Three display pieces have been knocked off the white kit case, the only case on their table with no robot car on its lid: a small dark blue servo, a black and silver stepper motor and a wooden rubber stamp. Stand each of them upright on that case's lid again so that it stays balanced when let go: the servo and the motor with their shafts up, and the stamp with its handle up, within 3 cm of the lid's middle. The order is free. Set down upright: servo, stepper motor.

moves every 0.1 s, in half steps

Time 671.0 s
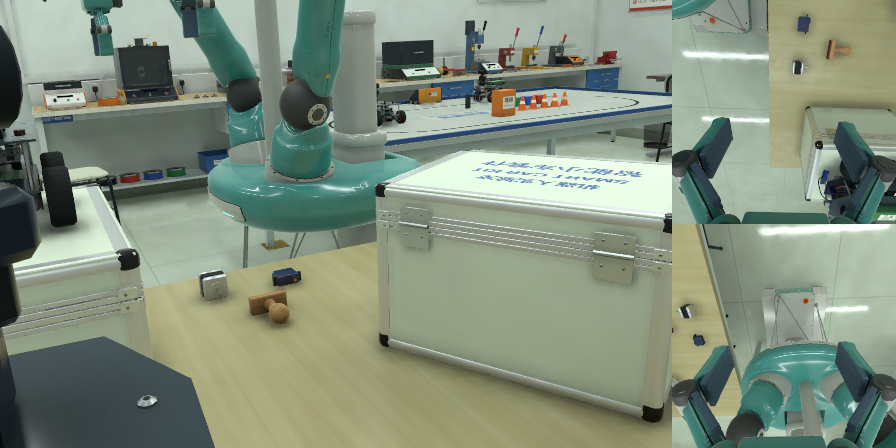C517 R388506565500600500457500590096e413465630 L447500510500600500543500410096e503457553

R500498500 L500498500
L503506492502506502500
L507522481503514505500
L511536469505522507500
L514544462507528507500
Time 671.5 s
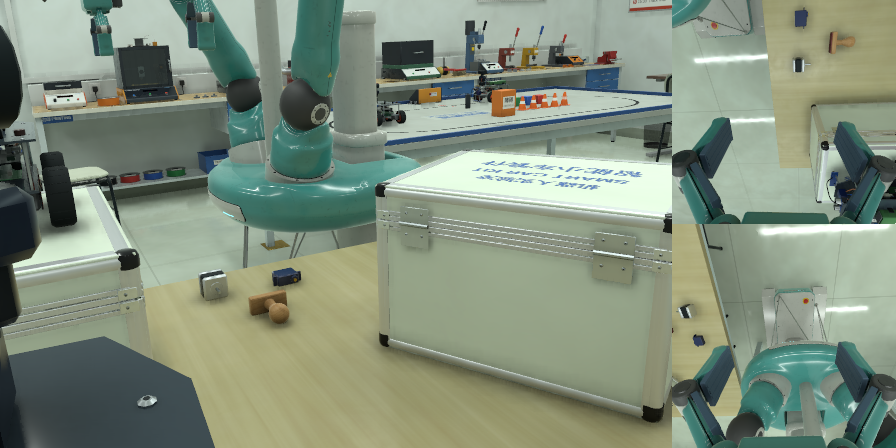C517 R388506565500600500457500590096e413465630 L449506505496600504532504405096e502456554

L517550458507532509500
L518554454507534509500
L520556455507534509500
L520556455506534511500
L522558455506534513500
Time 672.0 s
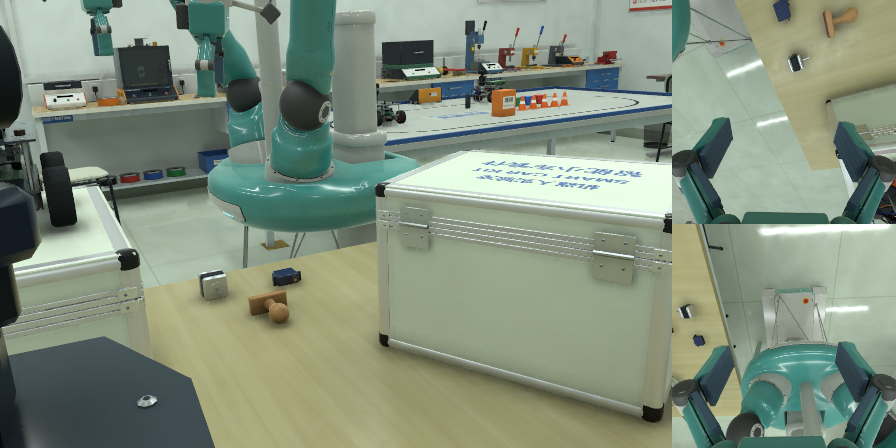C517 R388506565500600500457500590096e413465630 L454522493489599513500513401096e496457548

L523560457504536513500
L523564459504536513500
L525566460504534513460
L525566460504534513460
L527566462504534513460
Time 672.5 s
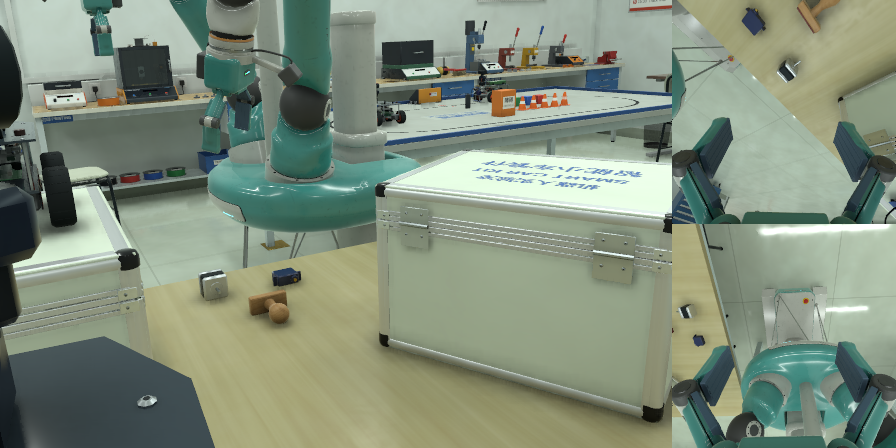C517 R388506565500600500457500590096e413465630 L460540481483596523466516407094e492463535

L526566464504534513500
L526566464504534513462
L526566464504534513500
L526564464504534515500
L528564464504534515500
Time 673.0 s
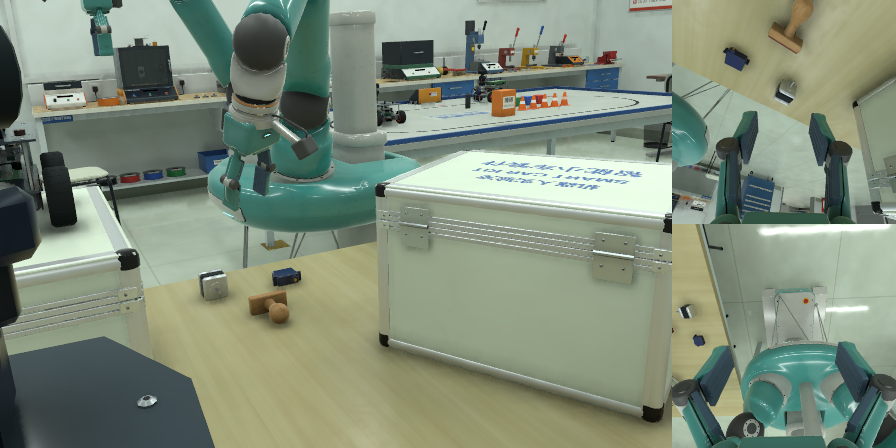C517 R388506565500600500457500590096e413465630 L467559471479592533437513424052e491475518

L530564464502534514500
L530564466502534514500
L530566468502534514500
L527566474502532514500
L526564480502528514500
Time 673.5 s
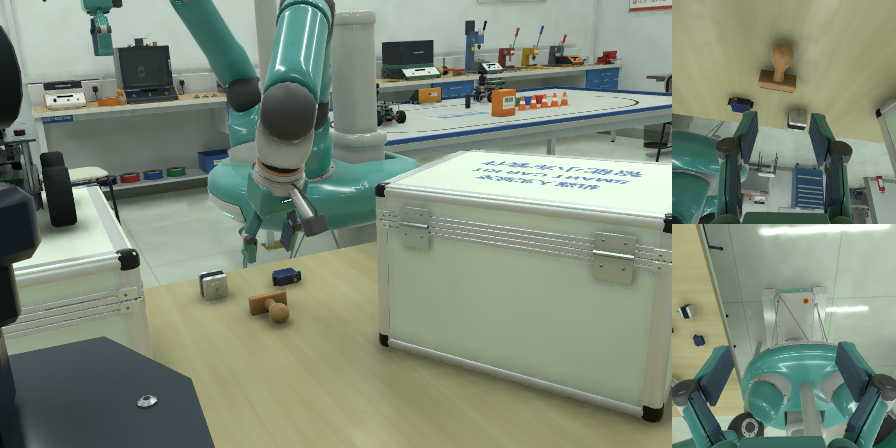C517 R388506565500600500457500590096e413465630 L475578463478588543415505447052e492493504

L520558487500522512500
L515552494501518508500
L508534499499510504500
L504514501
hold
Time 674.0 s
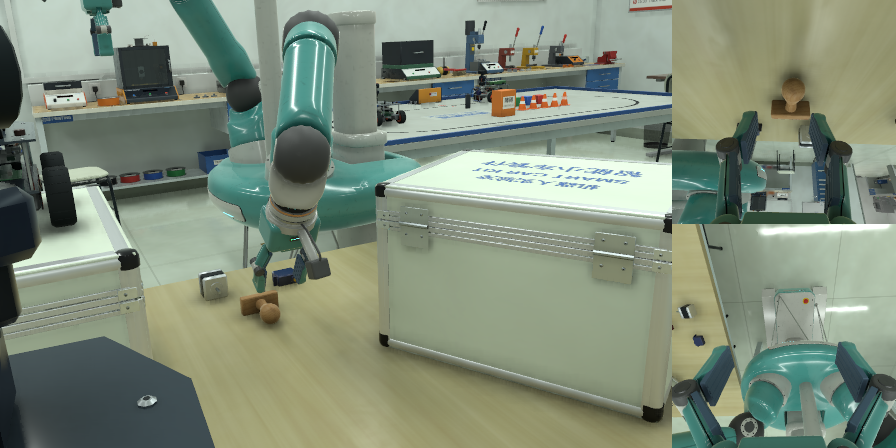C517 R388506565500600500457500590096e413465630 L478588461478587545410500457052e493504499

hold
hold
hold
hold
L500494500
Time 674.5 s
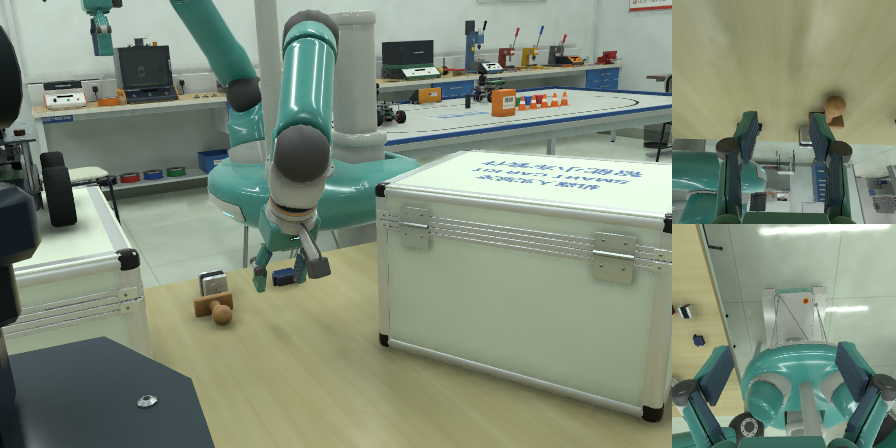C517 R388506565500600500457500590096e413465630 L478587462478587545410500457052e493503499

hold
hold
hold
L482500501502502500500
L461502502504502503500
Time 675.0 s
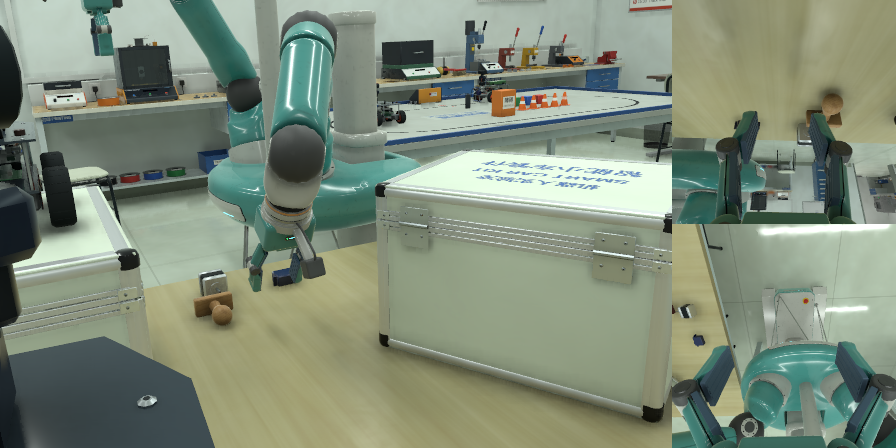C517 R388506565500600500457500590096e413465630 L475587462478586546409500458052e492504499

L443504501504500503500
L435506501504500503500
L430518505508500503500
L430528509508500503500
L447540514506500503500
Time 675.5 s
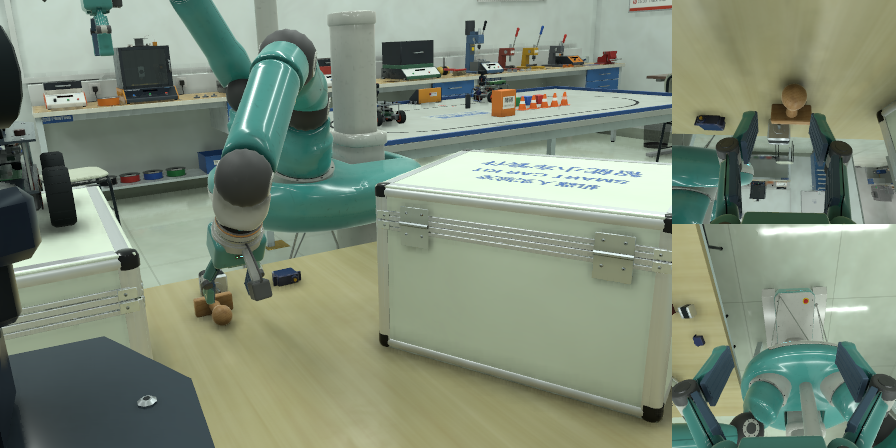C517 R388506565500600500457500590096e413465630 L457593463477583551409500458052e484510496

L469544517504500503500
L485542518
L492534513
L496522510
L499512506
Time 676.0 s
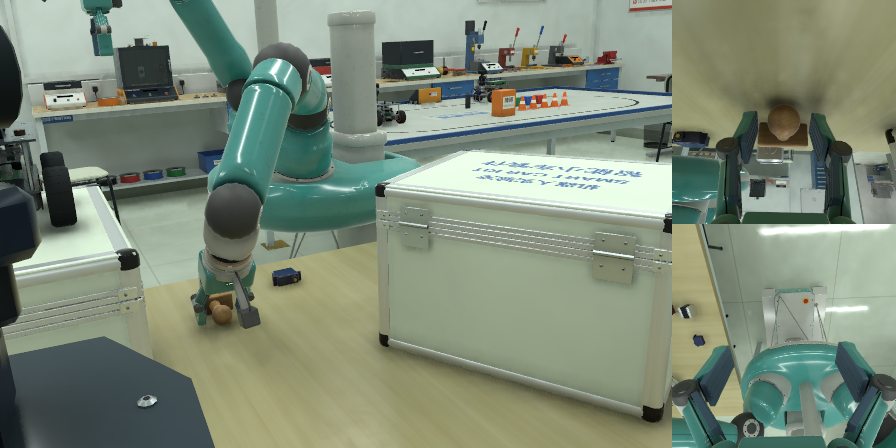C517 R388506565500600500457500590096e413465630 L453602466476582552409500458052e481515495

hold
hold
L500498500500500500463
L500498500
hold
hold
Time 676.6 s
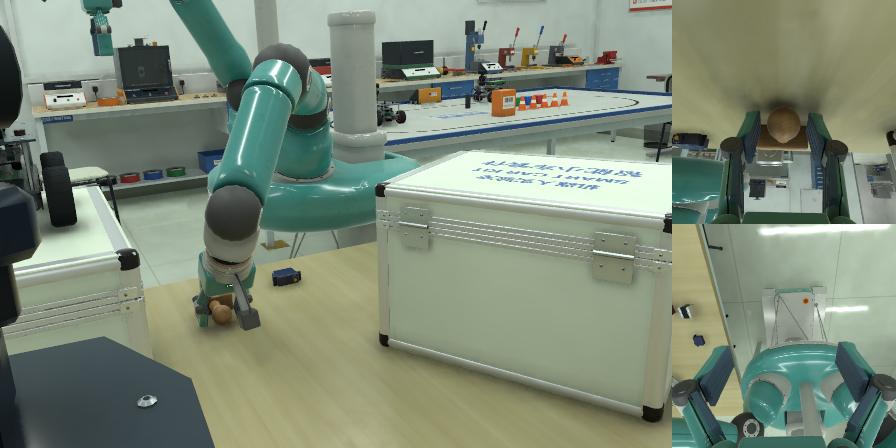C517 R388506565500600500457500590096e413465630 L453603467476582552409500458042e481515495

hold
hold
hold
hold
hold
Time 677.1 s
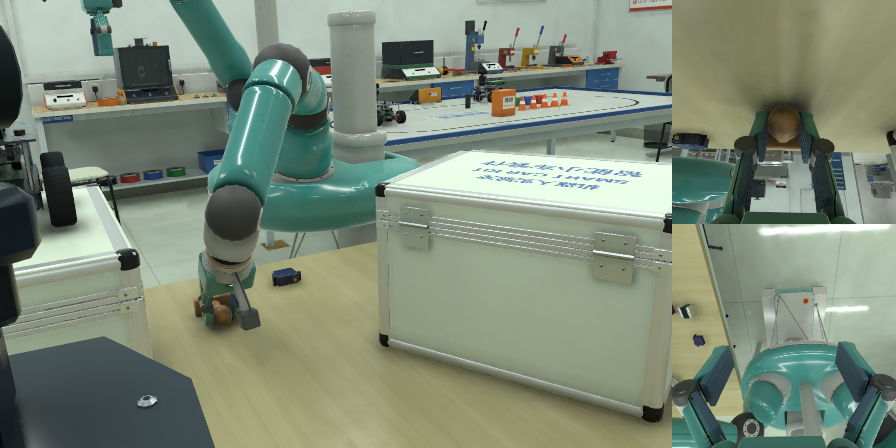C517 R388506565500600500457500590096e413465630 L453603467476582552409500458029e481515495

hold
L502480500
L504460499
L511442496496498497500
L521434493493496493500
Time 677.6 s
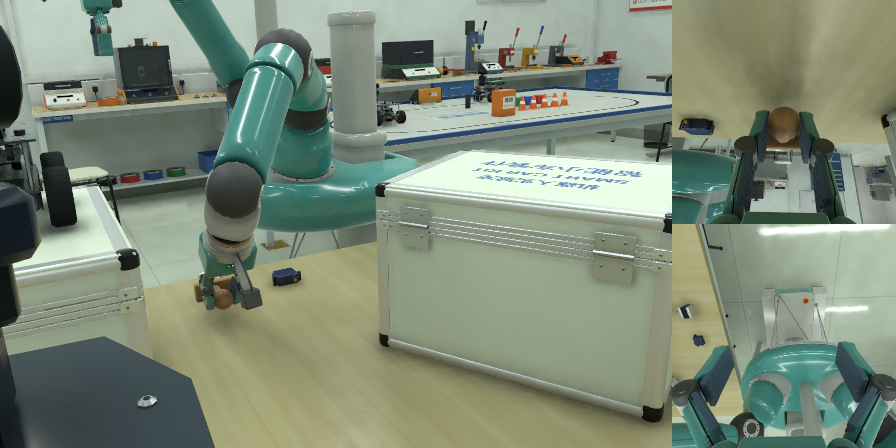C517 R388506565500600500457500590096e413466630 L455594466477583550410501457029e482510496

L538426488488496488500
L553422484485494483500
L563418484481492481500
L567420485477490478500
L569420485475490478500
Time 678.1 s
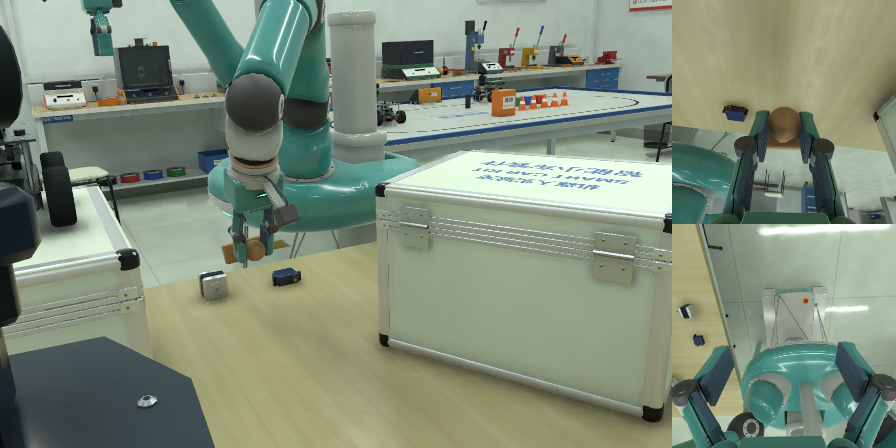C517 R388506565500600500457500590096e413466630 L471573462489594532414507449029e488490506

L571420487477490478500
L571420487477492478500
L569420487475492478500
L569418487475492478500
L569418487477492478500
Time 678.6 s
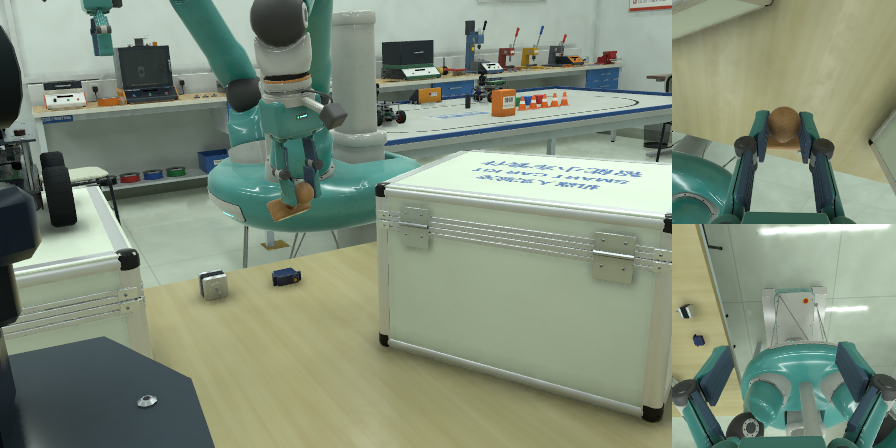C517 R388506565500600500457500590096e413466630 L490552458507599510421511440029e493474520

L569418487475490478500
L569420489475490478500
L570424491475490478500
L572430494474490475500
L574440496474492475500
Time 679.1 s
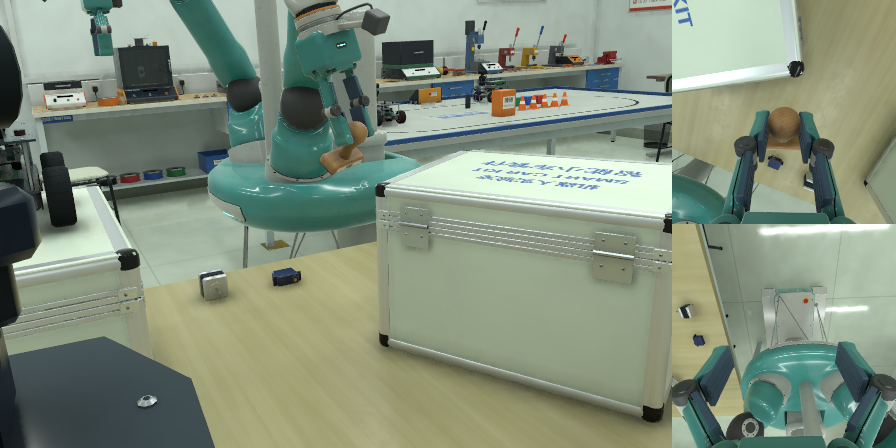C517 R388506565500600500457500590096e413466630 L509532455528595488429512430029e496465532

L575448498473492477500
L578458497473492477500
L582466493474492475500
L587474488474492475500
L592478485474490475500
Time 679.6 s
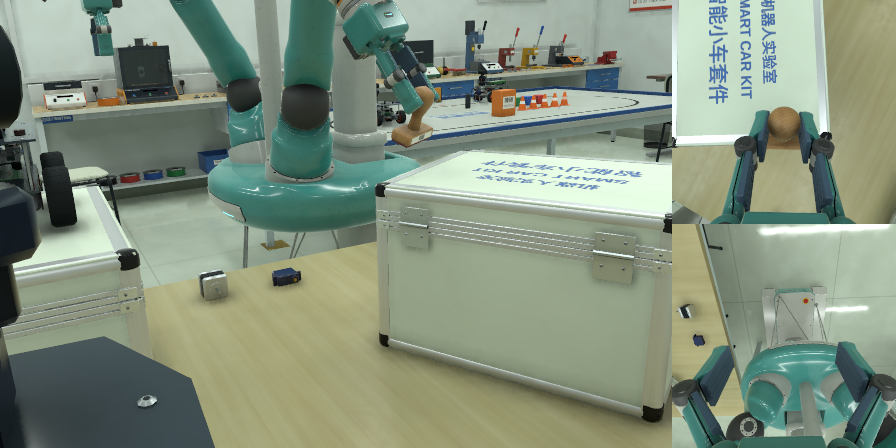C517 R388506565500600500457500590096e413466630 L531523453549581468437508423029e498460542

L598486482476490476500
L603492480477490478500
L605500481479490480500
L602508484481490481500
L591518489483492483500
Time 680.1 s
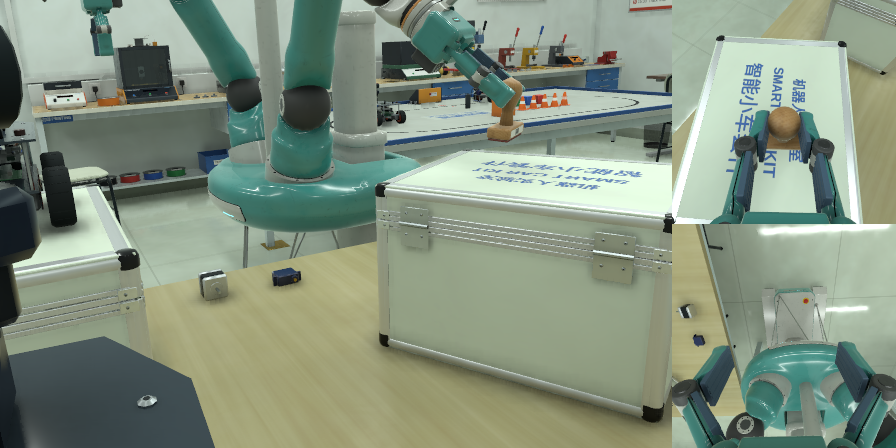C517 R388506565500600500457500590096e413465630 L559523449566563459446503416029e501462539

L576528492486494488500
L551536496
L529540499496498497500
L512534500
L504524501
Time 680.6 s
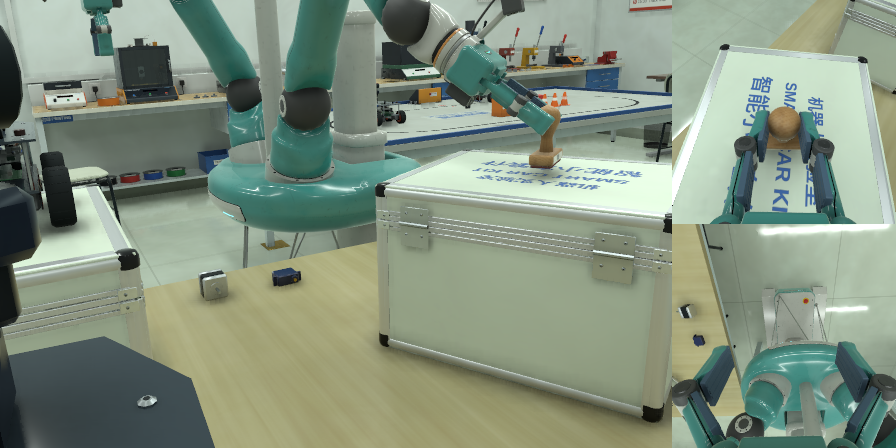C517 R388506565500600500457500590096e413465630 L569532448570558458448501415029e505466533

L502512500
hold
hold
hold
L500500500
L500504500
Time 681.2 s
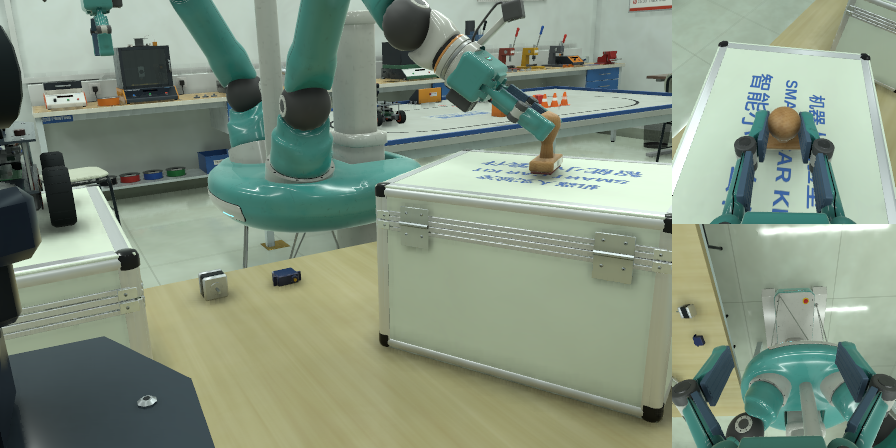C517 R388506565500600500457500590096e413465630 L569534448570558458448501415029e505467532

L500504500
L500502500500500500523
hold
hold
hold
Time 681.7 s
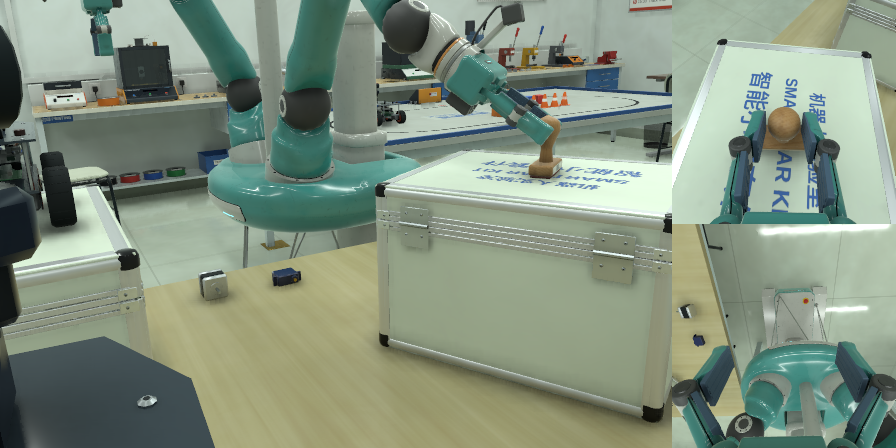C517 R388506565500600500457500590096e413465630 L569534448570558458448501415042e505467532

hold
hold
hold
hold
L490482509
L475468516
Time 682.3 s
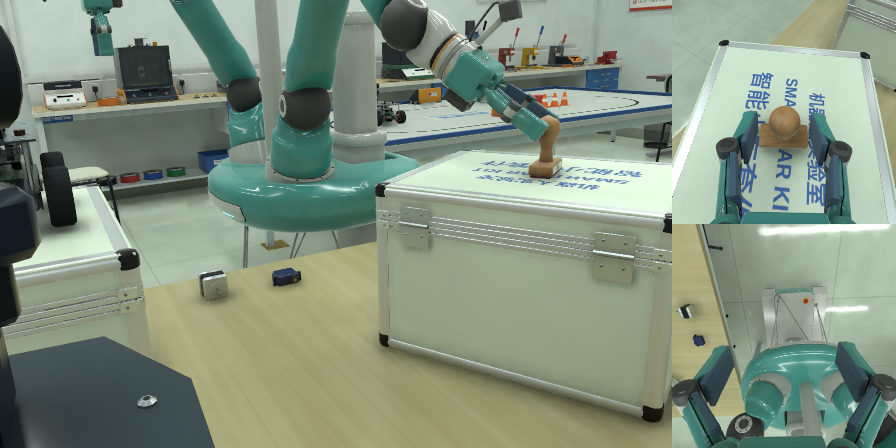C517 R388506565500600500457500590096e413465630 L567532449570558458448501415052e505466533

L455466527503502505500
L440474535509506510500
L424494544516510515500
L412514552521512520500
L410526556524512524500
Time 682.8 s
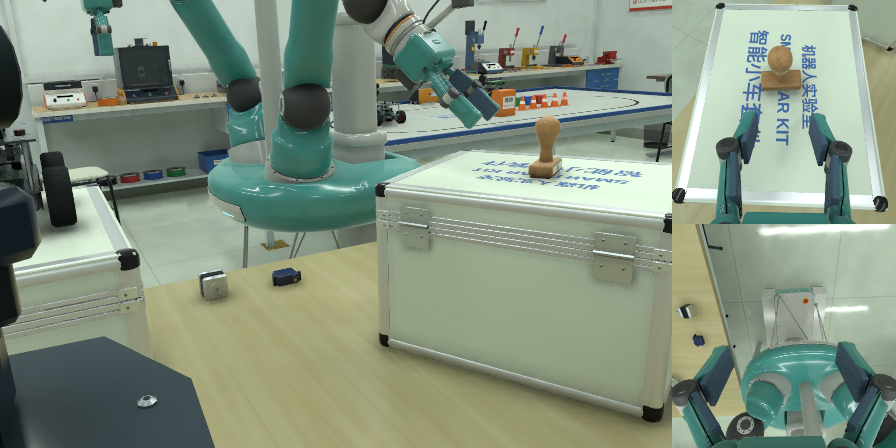C517 R388506565500600500457500590096e413466630 L548530460559570461441504419052e499459545

L410532554526514527500
L412538552526514527500
L417542551526514525500
L421544548528514525500
L424546542530512525522
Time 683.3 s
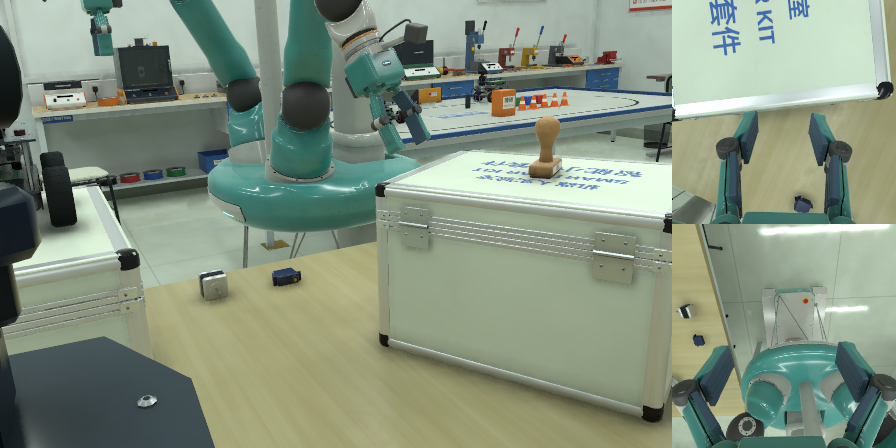C517 R388506565500600500457500590096e413466630 L525541474537589474430509429052e498456553

L428550541530510525500
L431554539528510525500
L433556538528512525500
L435560540528512525500
L435564540528512525500
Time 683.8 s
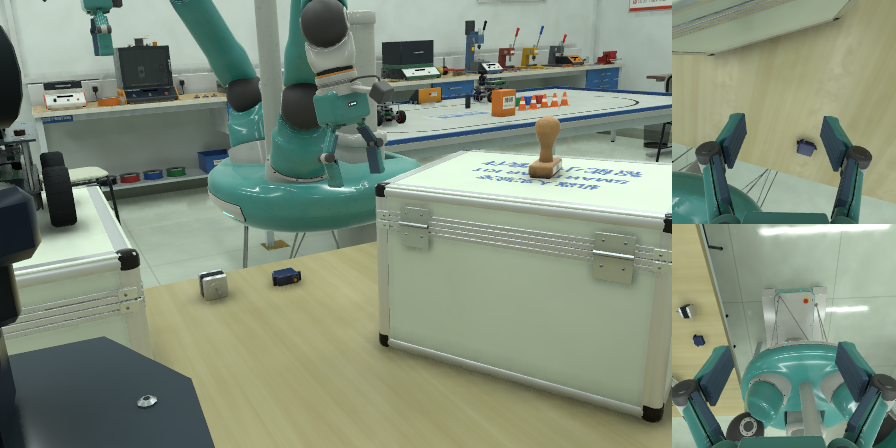C517 R388506565500600500457500590096e413465630 L507557485514599497421509439074e498458547

L435566540528512525500
L434566542526512525500
L436566542526510525500
L437564540526510525500
L439560539526512525500
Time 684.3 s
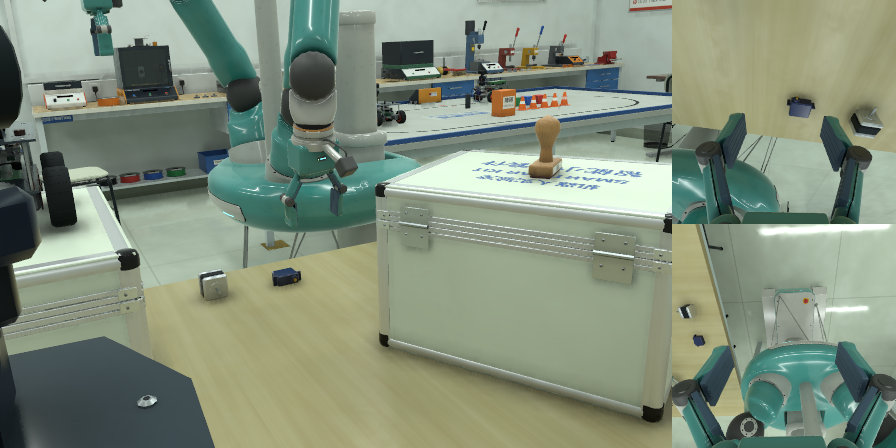C517 R388506565500600500457500590096e413465630 L489575496493597522413505450074e498465533

L443556537525512522500
L450552534521508520500
L461548528516506515500
L474540520511504510500
L488522510505502505500
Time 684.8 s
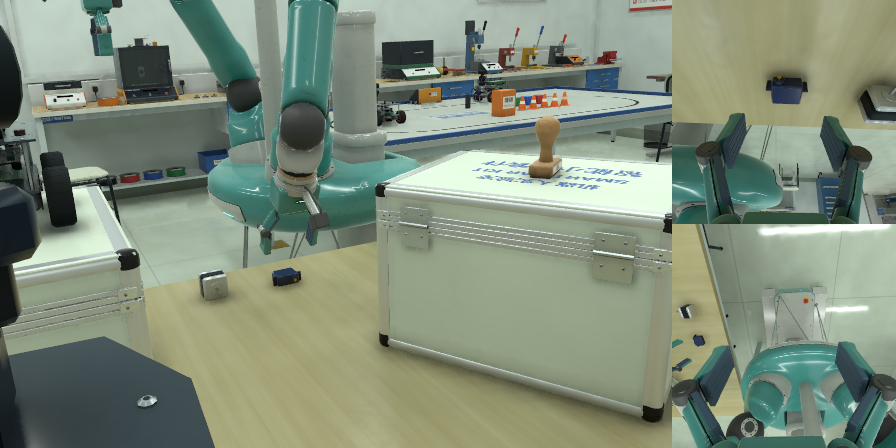C517 R388506565500600500457500590096e413465630 L478589503482591538410500457074e496474520

L497506504
hold
hold
L497514504
L495530507
L494542511
